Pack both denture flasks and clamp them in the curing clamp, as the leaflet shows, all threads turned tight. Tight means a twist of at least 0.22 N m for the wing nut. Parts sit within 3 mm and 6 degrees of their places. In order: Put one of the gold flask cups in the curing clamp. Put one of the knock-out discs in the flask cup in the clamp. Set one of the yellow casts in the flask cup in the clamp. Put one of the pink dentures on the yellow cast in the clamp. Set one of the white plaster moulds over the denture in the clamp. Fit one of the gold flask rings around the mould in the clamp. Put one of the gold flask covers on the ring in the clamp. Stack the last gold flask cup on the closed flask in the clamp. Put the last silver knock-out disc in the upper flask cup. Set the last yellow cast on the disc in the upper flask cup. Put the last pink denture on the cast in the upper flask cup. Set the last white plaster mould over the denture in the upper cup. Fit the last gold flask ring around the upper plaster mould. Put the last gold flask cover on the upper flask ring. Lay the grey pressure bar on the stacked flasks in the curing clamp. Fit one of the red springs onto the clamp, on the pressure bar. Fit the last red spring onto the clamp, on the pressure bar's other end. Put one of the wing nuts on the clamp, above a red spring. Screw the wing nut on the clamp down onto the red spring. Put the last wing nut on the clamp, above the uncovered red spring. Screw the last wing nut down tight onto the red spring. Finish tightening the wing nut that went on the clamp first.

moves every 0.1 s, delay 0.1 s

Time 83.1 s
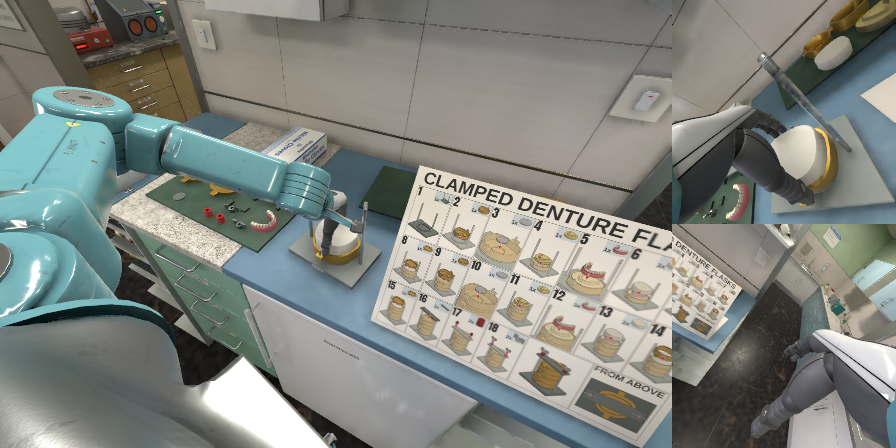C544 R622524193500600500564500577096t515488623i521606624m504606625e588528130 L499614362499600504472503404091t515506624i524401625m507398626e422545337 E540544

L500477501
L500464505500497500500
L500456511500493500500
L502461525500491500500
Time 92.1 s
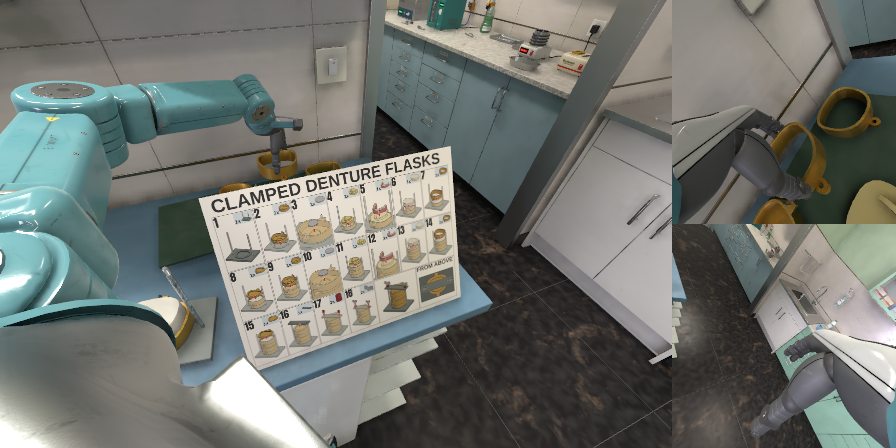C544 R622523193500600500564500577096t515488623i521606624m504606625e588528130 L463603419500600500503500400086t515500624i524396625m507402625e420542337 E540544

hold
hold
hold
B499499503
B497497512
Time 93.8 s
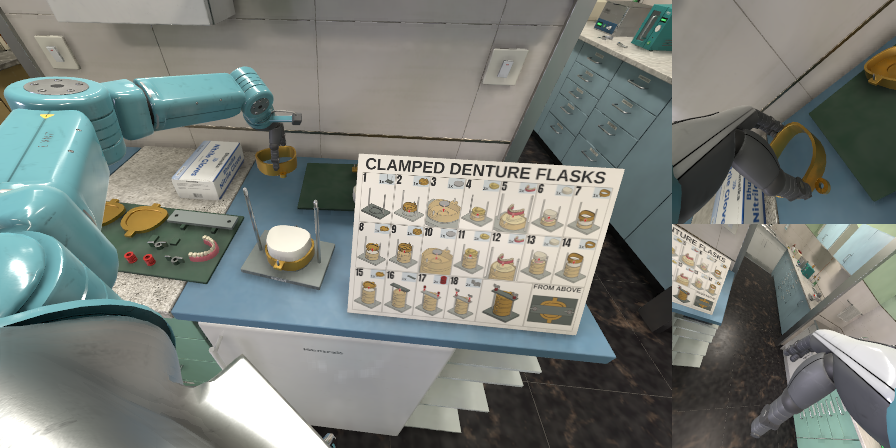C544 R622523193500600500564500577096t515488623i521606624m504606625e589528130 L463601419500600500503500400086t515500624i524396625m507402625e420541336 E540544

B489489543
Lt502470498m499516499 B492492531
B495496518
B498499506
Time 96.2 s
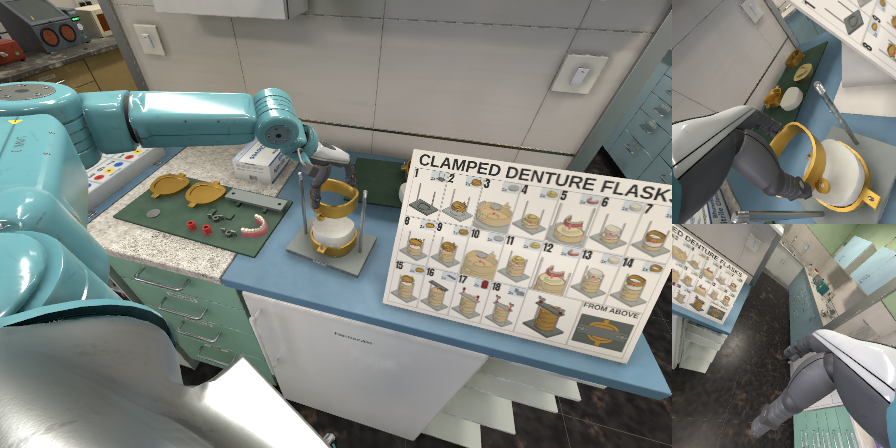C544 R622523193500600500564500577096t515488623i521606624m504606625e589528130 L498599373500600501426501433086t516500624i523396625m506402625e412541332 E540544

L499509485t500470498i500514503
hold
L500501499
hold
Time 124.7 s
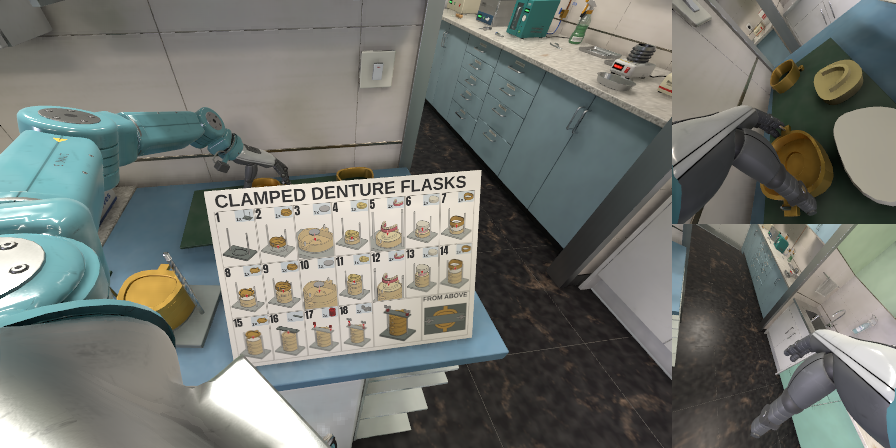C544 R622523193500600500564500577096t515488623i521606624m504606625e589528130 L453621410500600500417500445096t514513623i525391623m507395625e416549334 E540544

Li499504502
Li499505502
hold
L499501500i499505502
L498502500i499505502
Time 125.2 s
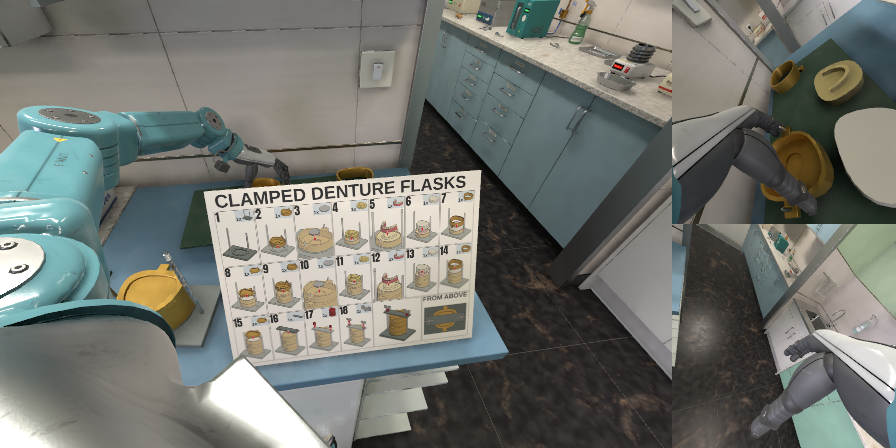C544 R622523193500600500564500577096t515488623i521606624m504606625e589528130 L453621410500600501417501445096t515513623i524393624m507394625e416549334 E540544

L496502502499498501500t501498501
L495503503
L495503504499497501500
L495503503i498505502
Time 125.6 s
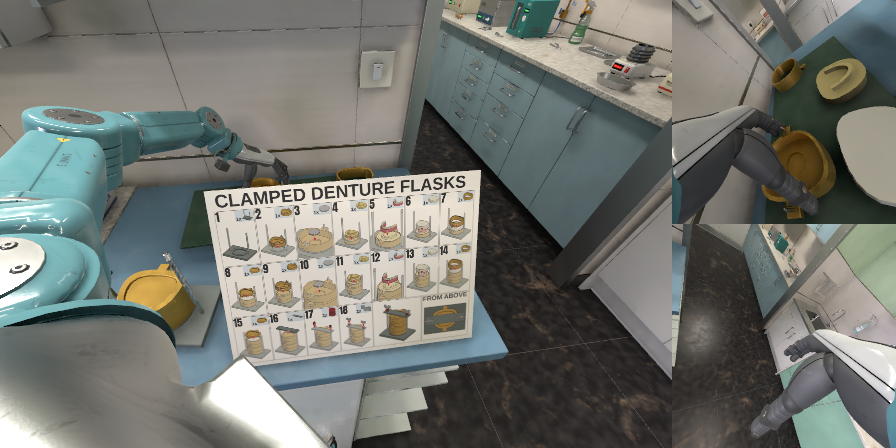C544 R622523193500600500564500577096t515488623i521606624m504606625e589528130 L453621411500600500418500443096t516513623i524393624m507394625e417549335 E540544

L494503501t499497501
L497502498t499499500
L498500498t499500500
L499500498i501500500
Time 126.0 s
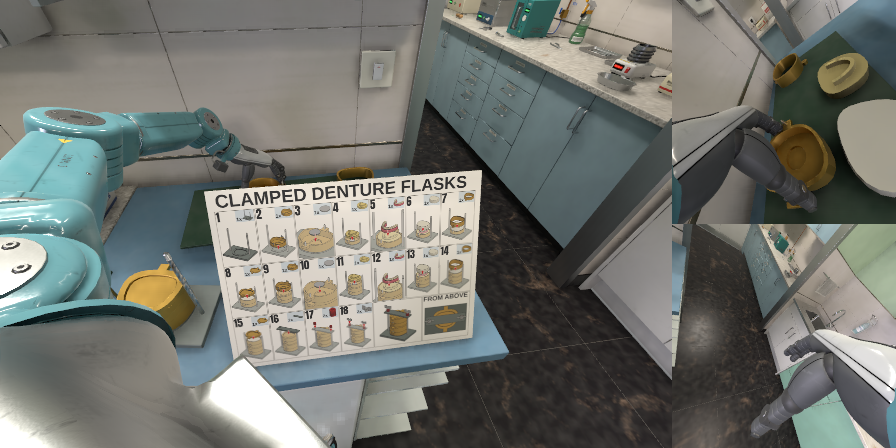C544 R622523193500600500564500577096t515488623i521606624m504606625e589528130 L451622411499600499419499442096t515511623i522398625m507394625e417549335 E540544

Lt500501500i501499500
Li502499500
L500500500i502499500
Li502499500
L501500500500500500500
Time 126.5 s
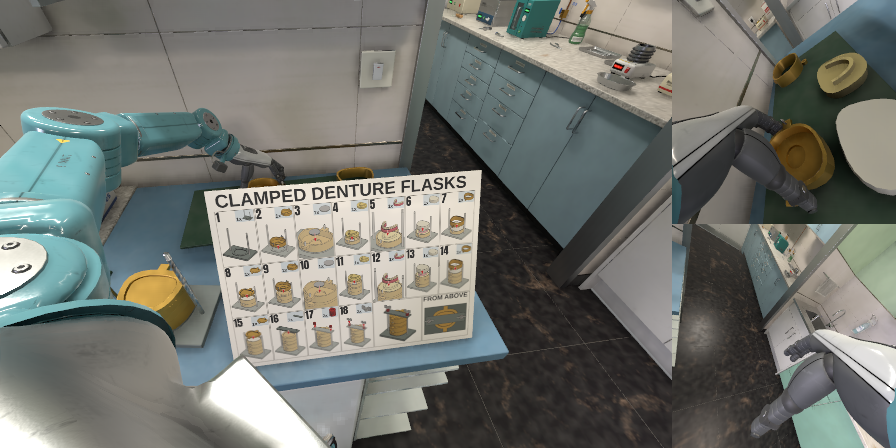C544 R622523193500600500564500577096t515488623i521606624m504606625e589528130 L450622411499600499419499442096t515512623i523396625m507394625e417549334 E540544

hold
Li501499500
L500500499500499500500
L500500499501496499500i502499500
L500499499501495499500
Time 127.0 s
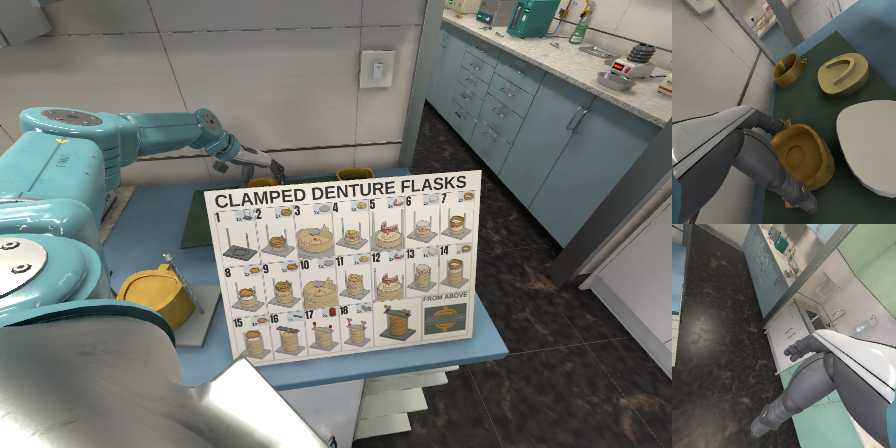C544 R622523193500600500564500577096t515488623i521606624m504606625e589528130 L451622411500600499420499440096t515512623i523395625m507394625e417549334 E540544

Li501498499
L500500500500499500500
hold
L500500500i499500500
hold
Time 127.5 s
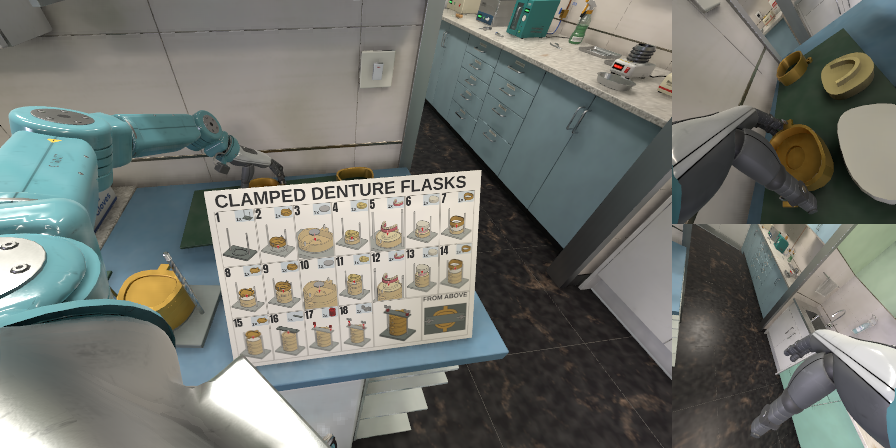C544 R622523193500600500564500577096t515488623i521606624m504606625e589528130 L451622411500600500422500437096t515512623i524393624m507394625e415549333 E540544

hold
Lt500496501i500509502m500504500
Li500510501m500505500
Lt500495501i500508501m500505500
Lt500493500i500506500m500505500
Li500500501m500505500
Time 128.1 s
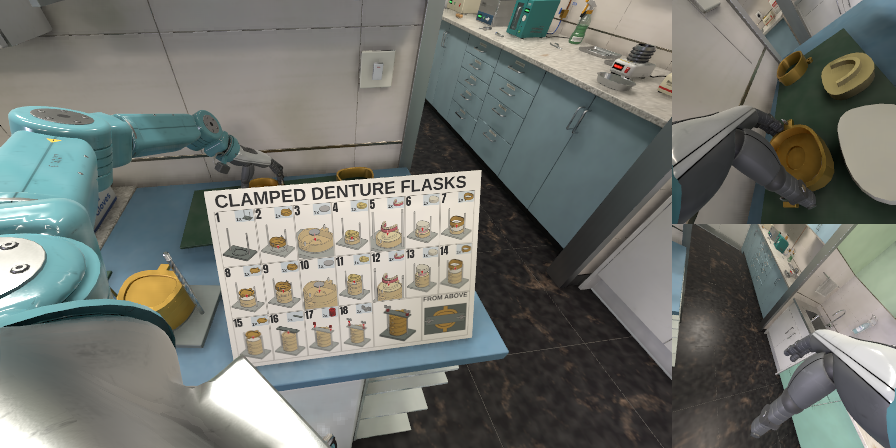C544 R622523193500600500564500577096t515488623i521606624m504606625e589528130 L451622411500600500422500437093t515508624i524402625m507398625e415549333 E540544

Lt500499500i500502500m499500500
Lt500490502i500507501m500504500
Lt501478503i499514501m500511500
Lt501466501i499518501m500516500
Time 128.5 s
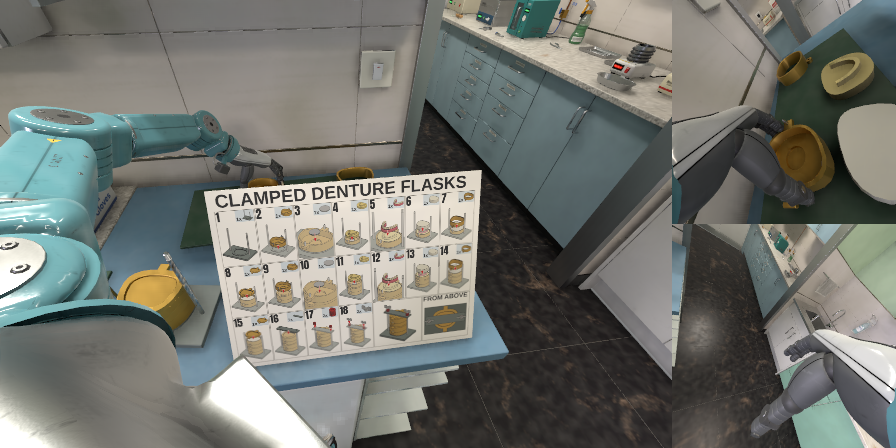C544 R622523193500600500564500577096t515488623i521606624m504606625e589528130 L451622411500600500422500437089t515505624i524403625m506400625e415549333 E540544

hold
Lt501467500i499519501m500516500
hold
Lt502468500
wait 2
L500495500
L499489500
L499478500500504499500
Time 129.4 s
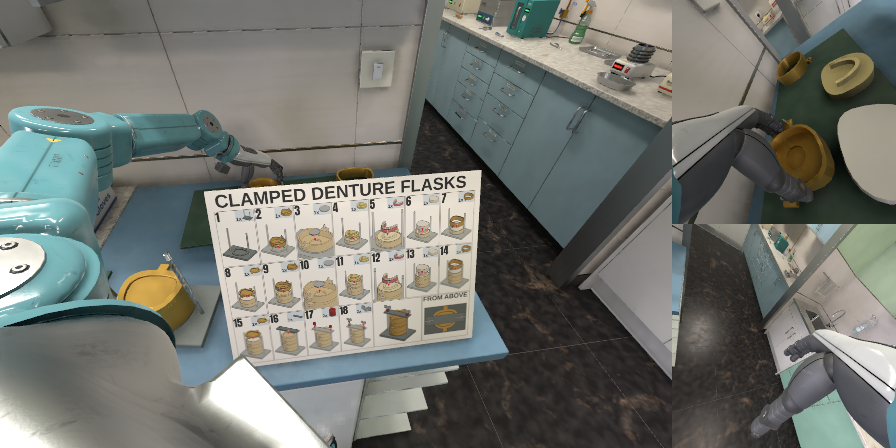C544 R622523193500600500564500577096t515488623i521606624m504606625e589528130 L450622411500600500422500437086t515503625i524404625m506401625e415548333 E540544

L500467497500510499500
L497458492501518500500
L493452486501524500500
L488456477500528500500
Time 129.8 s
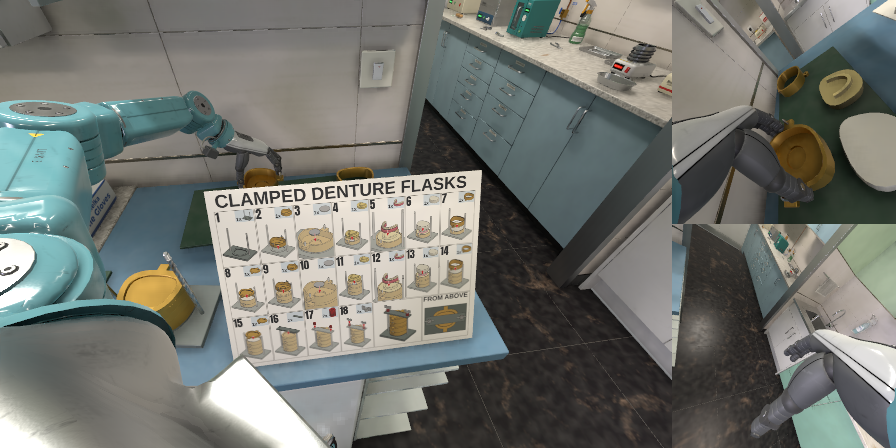C544 R622523193500600500564500577096t515488623i521606624m504606625e589528130 L450611409500600500414500449086t515503625i524404625m506401625e413546332 E540544

L484465469499530500500
L481476463499531500500
L480485460500531500500
L480493459500531500500
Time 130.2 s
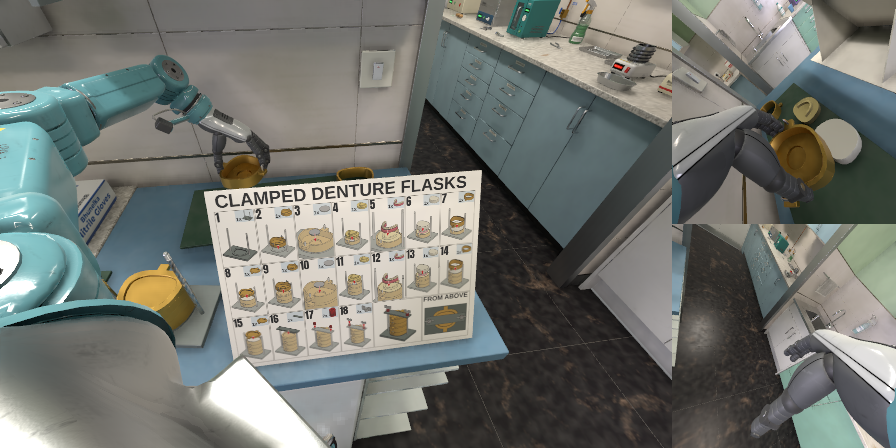C544 R622523193500600500564500577096t515488623i521606624m504606625e589528130 L443597398500600500401500489086t515503625i524404625m506401625e408542329 E540544

L480496460499531500500
L480497460499531500500
L480498459499531500500
L480498458499531500500
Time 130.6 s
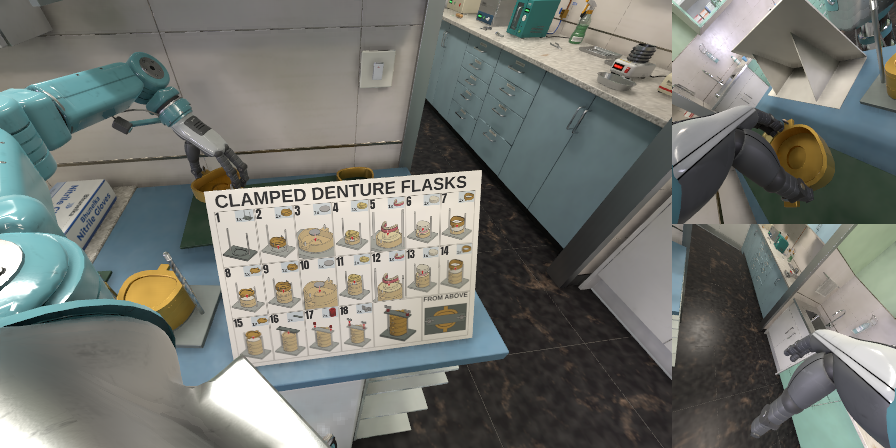C544 R622523193500600500564500577096t515488623i521606624m504606625e589528130 L435595381500600501406500533086t516503625i524404625m506401625e402542324 E540544

L479497457499531500500
L480497455499532500500e482500480
L481497452499531501500e481501477
L483497449499530501500e480501473
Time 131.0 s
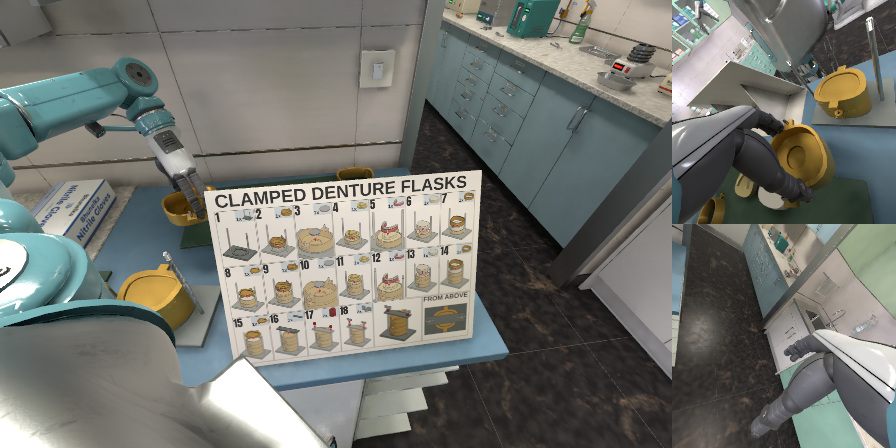C544 R622523193500600500564500577096t515488623i521606624m504606625e589528130 L426595363501600501430500571086t516503625i524404625m506401625e395540316 E540544

L486497447499527500500
L490498445499518500500
L494499445499508500500e481485459
L498501448e485480461
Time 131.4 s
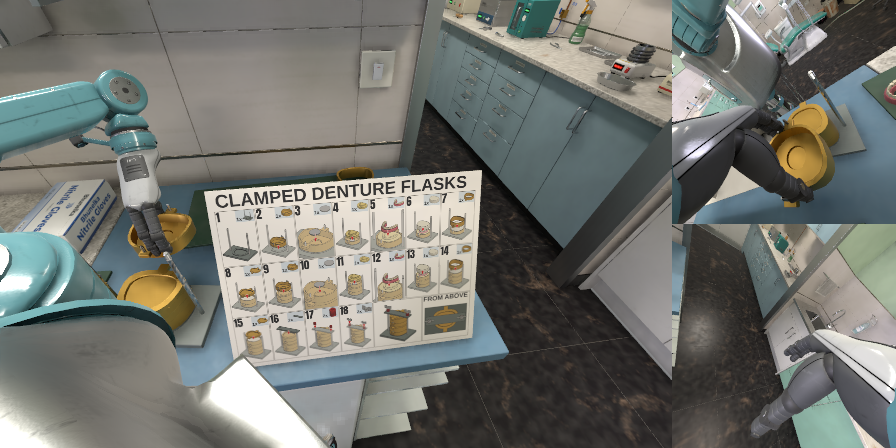C544 R622523193500600500564500577096t515488623i521606624m504606625e589528130 L420595342500600501460499592086t516503625i524404625m506401625e386540303 E540544

L500502454
L500506468499500500500
L500508483
L500505494
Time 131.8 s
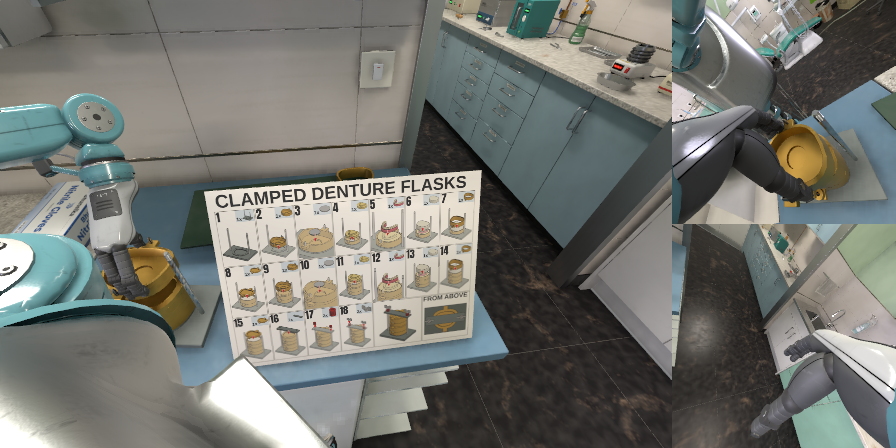C544 R622523193500600500564500577096t515488623i521606624m504606625e589528130 L419597324500600501462499593086t516503625i524404625m506401625e381535288 E540544

hold
L500498499
hold
hold
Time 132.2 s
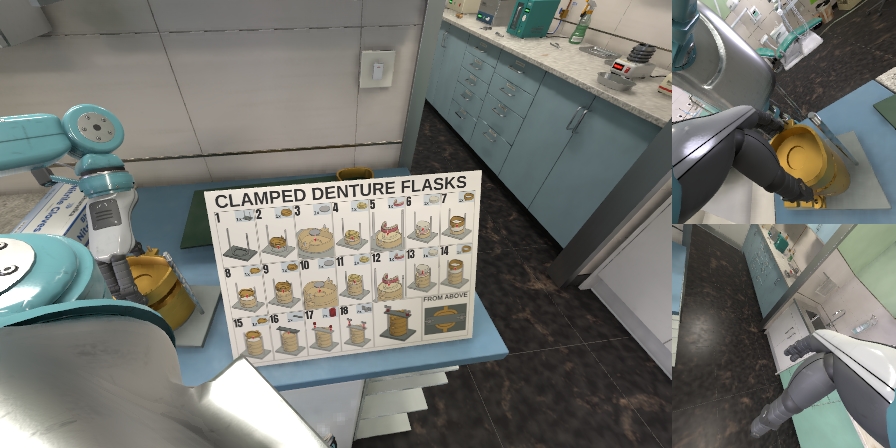C544 R622523193500600500564500577096t515488623i521606624m504606625e589528130 L419599322500600500462500593086t516503625i524404625m506401625e381535287 E540544

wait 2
L502498499i497519501m501516500
L503500500
L503502500499499500500
L502502500
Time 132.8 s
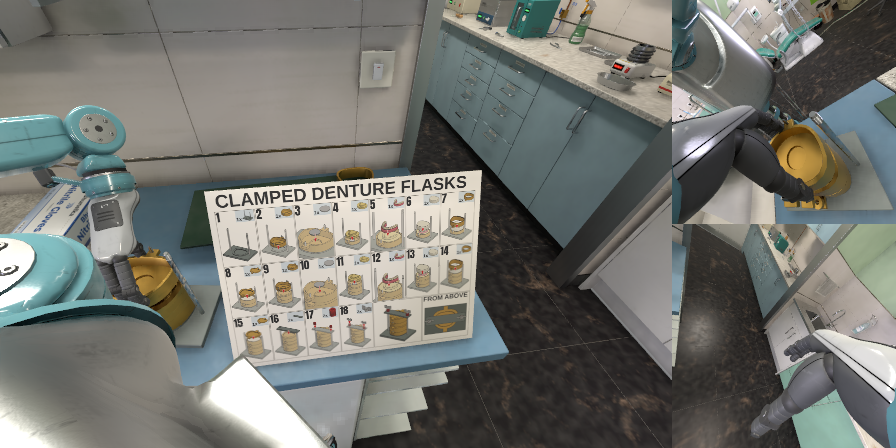C544 R622523193500600500564500577096t515488623i521606624m504606625e589528130 L420600322500600500462500593086t516503625i524404625m507401626e381535288 E540544

L501503500
L500503500
L500503499
L500502499
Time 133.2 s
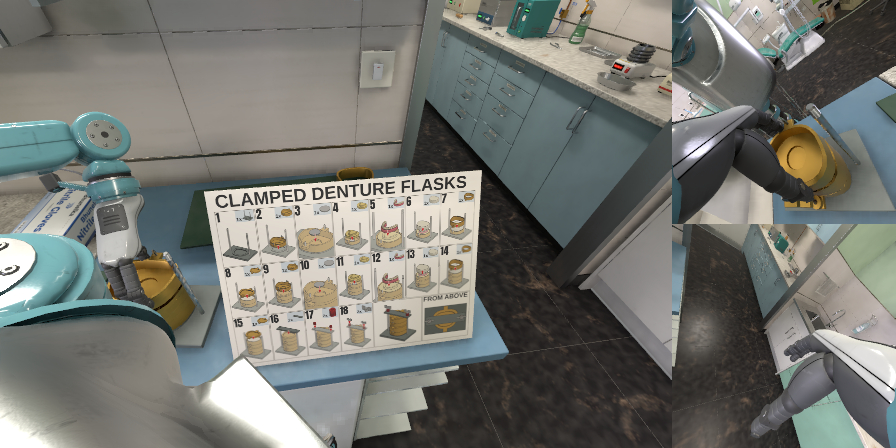C544 R622523193500600500564500577096t515488623i521606624m504606625e589528130 L420602322500600499461501592086t516503625i524404625m507401626e381535289 E540544

L500501500
L501501500
L501502500
L500502500
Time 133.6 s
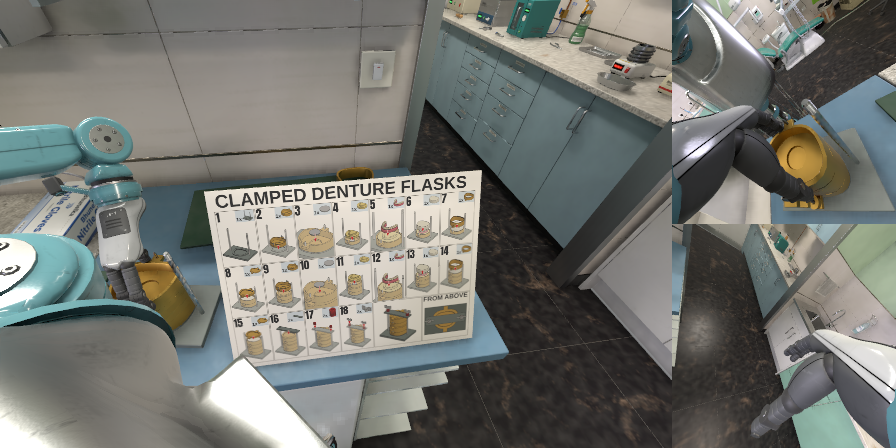C544 R622523193500600500564500577096t515488623i521606624m504606625e589528130 L420603322500600499461501592086t516503625i524404625m507401626e381535289 E540544

L500503500500500500500
hold
L500498500t500468500i498519501
hold
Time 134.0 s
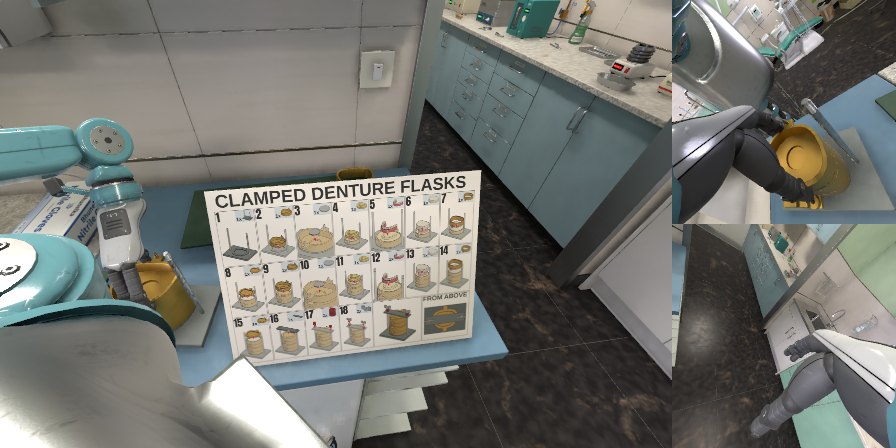C544 R622523193500600500564500577096t515488623i521606624m504606625e589528130 L420604322500600500462500592086t516503625i524404625m507401626e381535289 E540544

hold
hold
hold
hold
L500498500500500500500
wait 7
L500500500t500473501i498516501m501514500
Lt500489501i499507501m500506500
Lt500501500i500499500m500499500
Lt500501500
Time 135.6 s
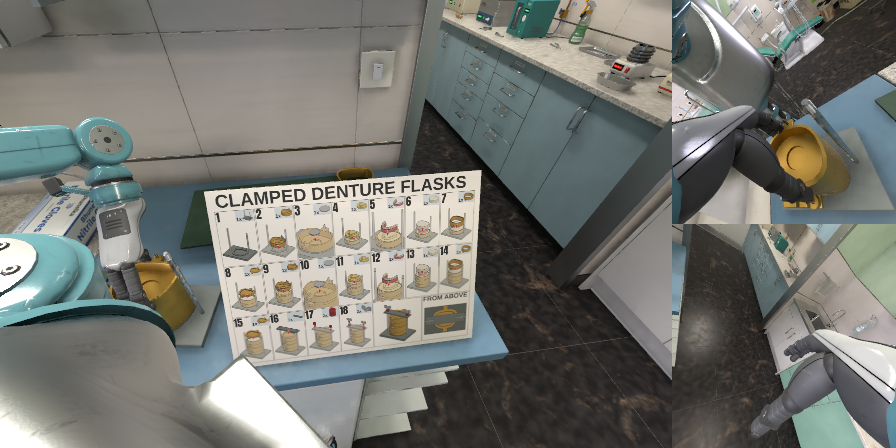C544 R622523193500600500564500577096t515488623i521606624m504606625e589528130 L420604322500600500462500592088t515505624i524403625m507401625e381535289 E540544

Lt500501500i500498500m500498500
Lt500501500i500498500m500498500
Lt500503500i500496500m500496500
Lt500506499i500493499m500495500
Li500495499
hold
L500499500
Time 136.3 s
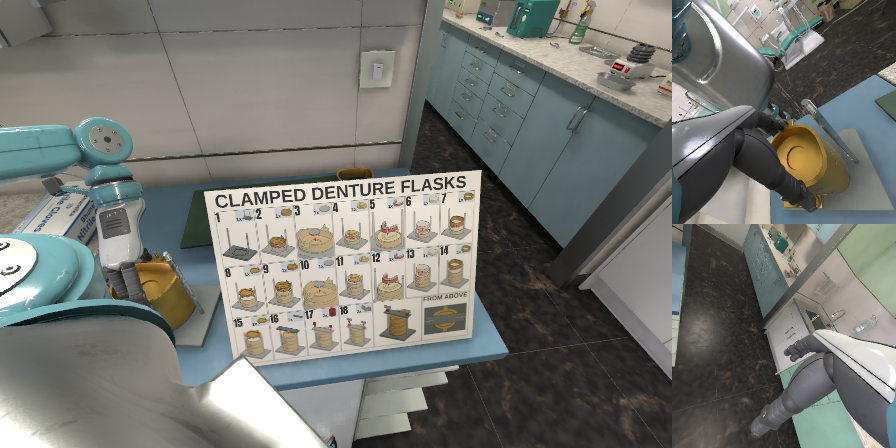C544 R622523193500600500564500577096t515488623i521606624m504606625e589528130 L420603322500600500462500592096t515512623i524394624m507394626e381535289 E540544

L500491500
L500482500
L500479500
L501481499
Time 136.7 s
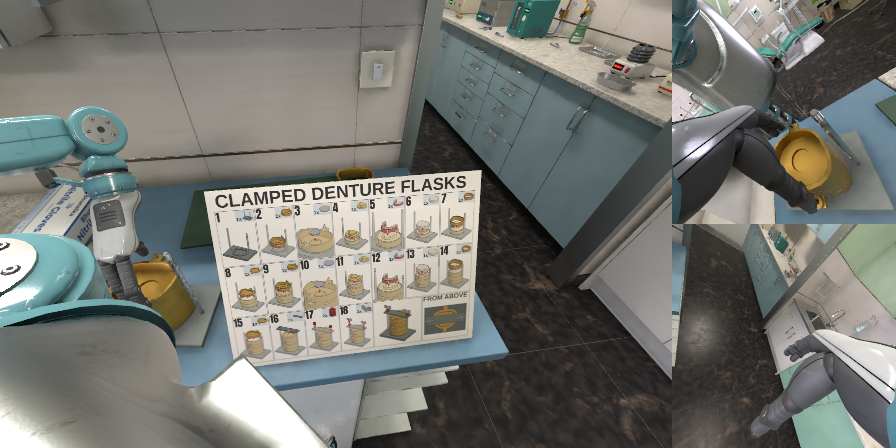C544 R622523193500600500564500577096t515488623i521606624m504606625e589528130 L420600322500600500462500592096t515512623i524394624m507394626e381534288 E540544

L500488499
L500495500
hold
hold
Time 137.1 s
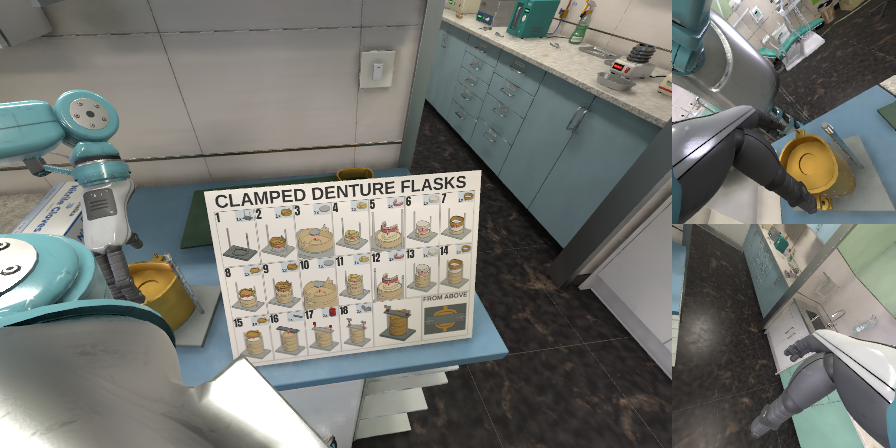C544 R622523193500600500564500577096t515488623i521606624m504606625e589528130 L420594322500600500462500592096t515512623i524394624m507394626e381533287 E540544

hold
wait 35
L497492510500492500500
L495485521500482500500
L492490531500475500500
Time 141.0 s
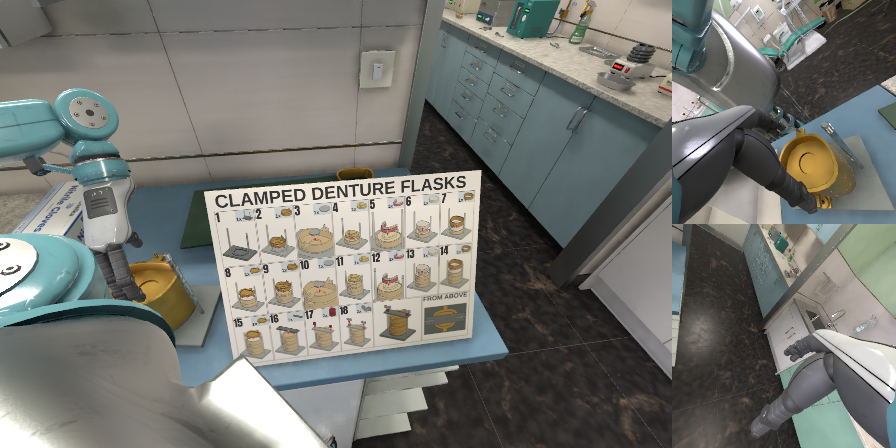C544 R622523193500600500564500577096t515488623i521606624m504606625e589528130 L419593324500600499458500591096t515512623i524394624m507394626e381533287 E540544

L490499536500471500500
L489505538500470500500
L490508537500469500500
L490510536501469500500
